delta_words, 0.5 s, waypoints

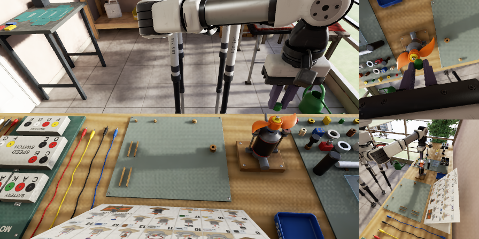R 225 329 340, 0 100 0, -100 0 10, 19. Base. Camera 582, -4 74 67, 100 6 0

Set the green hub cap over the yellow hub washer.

R right 14 down 1 away 1 tipaway 0 close 10 B500500500
